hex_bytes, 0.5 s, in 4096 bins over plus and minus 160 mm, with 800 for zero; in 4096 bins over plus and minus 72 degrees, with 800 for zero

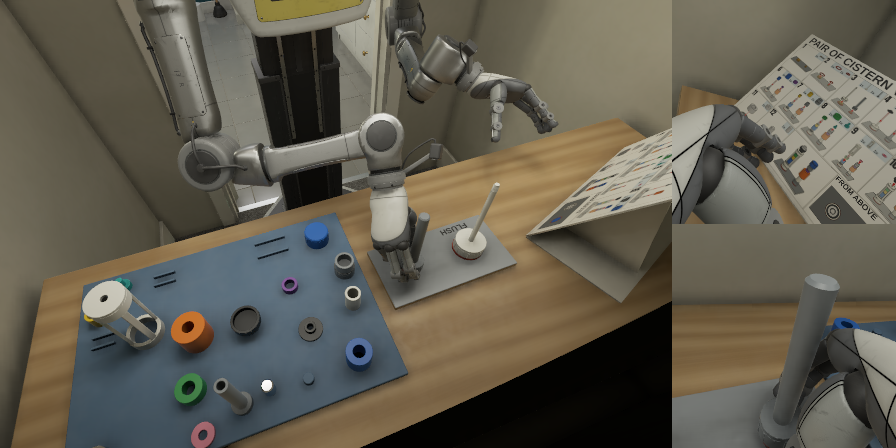R 125 561 348, 39 91 -12, -29 0 -96, 46, tips 13 19 134, 26 82 135, 7 82 135, -11 45 64. L 376 467 603, 23 46 -86, -97 0 -26, 104, tips 9 10 133, 25 -112 135, 6 -113 135, -11 -113 131. Base. Camera 600, -3 79 61, 100 3 0

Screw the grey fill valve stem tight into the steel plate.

80E80B8109567FF4F893680580E8078017E87FD8007EF8018017FB8297FE7FC801800800800000800800800800800800800800800800800800800800800
